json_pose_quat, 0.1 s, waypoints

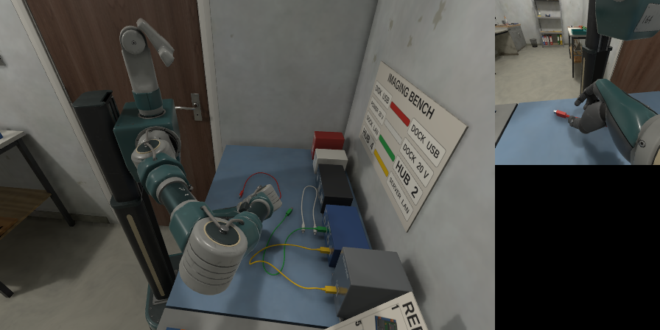R 172 -255 877, -50 -36 -79, -71 69 14, 13, tips 15 27 125, 15 67 126, 7 43 74, -10 40 66, -21 39 60. Base. Camera 191 -744 1509, 17 79 -59, 98 -21 -1
{"arm": {"position": [0.172, -0.255, 0.877], "rotation": [0.317, 0.390, -0.862, 0.063], "gripper": 0.013, "thumb": [0.015, 0.027, 0.125], "index": [0.015, 0.067, 0.126], "middle": [0.007, 0.043, 0.074], "ring": [-0.010, 0.040, 0.066], "little": [-0.021, 0.039, 0.060]}, "base": [0.000, 0.000, 0.000]}

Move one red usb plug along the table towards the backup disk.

{"arm": {"position": [0.147, -0.275, 0.840], "rotation": [0.316, 0.391, -0.862, 0.062], "little": [-0.021, 0.038, 0.060]}, "base": [-0.001, 0.000, 0.000]}
